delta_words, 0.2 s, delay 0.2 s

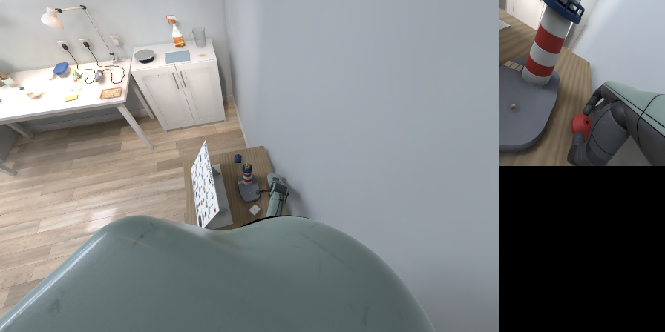R 128 1013 476, 0 100 0, 7 0 100, 23, tips 22 26 129, 22 86 131, 8 52 78, -13 49 70. Base. Head 35 58. Camera 1803, 0 85 53, 100 0 0

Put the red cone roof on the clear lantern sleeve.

R left 36 up 82 away 4 cw 1 close 14t500507499i501493498m500502498r500501498 B500500500 E500500
